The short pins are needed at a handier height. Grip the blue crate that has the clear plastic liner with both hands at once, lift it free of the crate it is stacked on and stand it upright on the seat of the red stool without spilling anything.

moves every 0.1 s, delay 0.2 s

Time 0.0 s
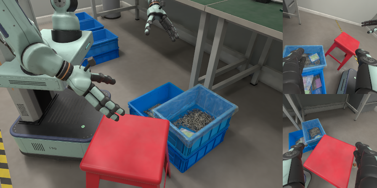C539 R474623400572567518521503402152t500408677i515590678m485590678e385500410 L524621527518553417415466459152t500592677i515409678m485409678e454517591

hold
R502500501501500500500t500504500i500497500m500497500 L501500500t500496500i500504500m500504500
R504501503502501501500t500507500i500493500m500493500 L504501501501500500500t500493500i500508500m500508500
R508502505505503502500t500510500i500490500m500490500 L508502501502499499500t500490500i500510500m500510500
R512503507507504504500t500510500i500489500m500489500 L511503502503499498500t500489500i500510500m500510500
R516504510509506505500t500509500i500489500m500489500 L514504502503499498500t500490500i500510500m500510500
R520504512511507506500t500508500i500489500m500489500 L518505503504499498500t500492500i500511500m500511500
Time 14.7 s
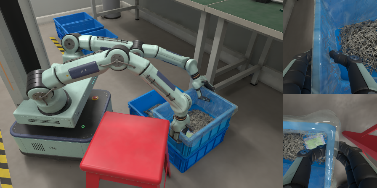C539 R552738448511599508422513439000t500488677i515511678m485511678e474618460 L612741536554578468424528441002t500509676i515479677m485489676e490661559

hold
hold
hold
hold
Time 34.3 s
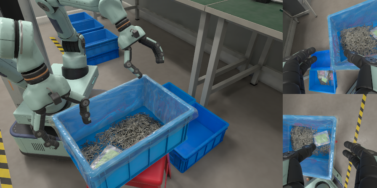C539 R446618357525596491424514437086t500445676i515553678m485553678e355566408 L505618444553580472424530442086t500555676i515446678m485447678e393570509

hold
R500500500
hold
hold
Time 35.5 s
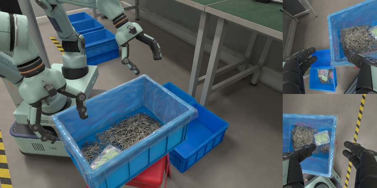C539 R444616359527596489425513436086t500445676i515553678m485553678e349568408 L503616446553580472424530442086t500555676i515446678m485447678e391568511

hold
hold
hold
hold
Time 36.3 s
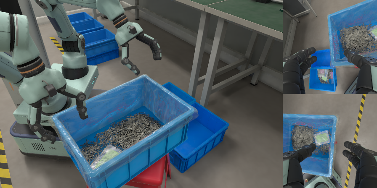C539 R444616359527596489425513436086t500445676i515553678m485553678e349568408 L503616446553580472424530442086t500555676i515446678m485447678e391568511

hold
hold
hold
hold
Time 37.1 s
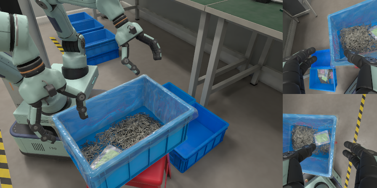C539 R444616359527596489425513436086t500445676i515553678m485553678e349568408 L503616446553580472424530442086t500555676i515446678m485447678e391568511

hold
hold
hold
hold
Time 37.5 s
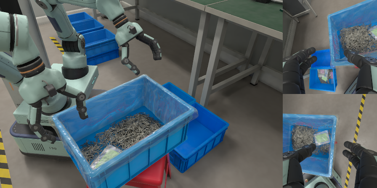C539 R444616359527596489425513436086t500445676i515553678m485553678e349568408 L503616446553580472424530442086t500555676i515446678m485447678e391568511

hold
hold
hold
hold
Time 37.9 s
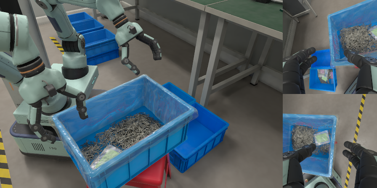C539 R444616359527596489425513436086t500445676i515553678m485553678e349568408 L503616446553580472424530442086t500555676i515446678m485447678e391568511

hold
hold
hold
hold
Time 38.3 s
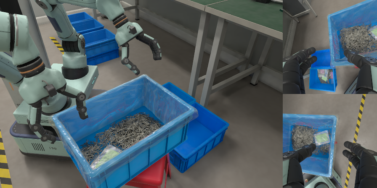C539 R444616359527596489425513436086t500445676i515553678m485553678e349568408 L503616446553580472424530442086t500555676i515446678m485447678e391568511

done
